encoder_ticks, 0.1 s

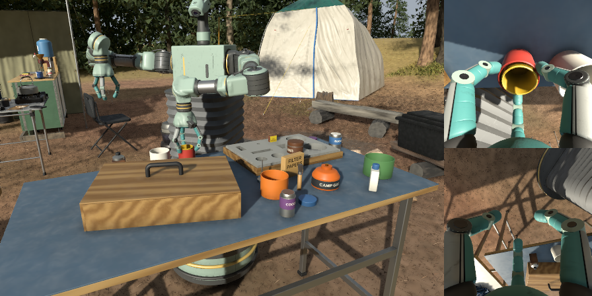R joints 104 83 -82 133 -122 132 94, 303 -385 238, 0 0 -100, 0 100 0, 60, tips 0 -38 146, 33 19 147, -33 19 147. L joints 83 28 -95 116 -132 104 40, 412 88 68, 0 1 -100, 96 -28 -1, 62, tips 0 39 147, 33 -19 147, -34 -21 147. Torso joints 353. Base. Camera 1466 670 462, -88 -36 -32, -37 93 -2
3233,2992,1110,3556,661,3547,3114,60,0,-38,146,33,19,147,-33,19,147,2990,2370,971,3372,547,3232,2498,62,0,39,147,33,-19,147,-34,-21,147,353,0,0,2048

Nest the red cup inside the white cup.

3233,2992,1110,3556,661,3547,3114,60,0,-38,146,33,19,146,-33,19,146,2996,2371,975,3374,552,3236,2497,46,0,23,142,13,-8,139,-14,-8,139,353,0,0,2048
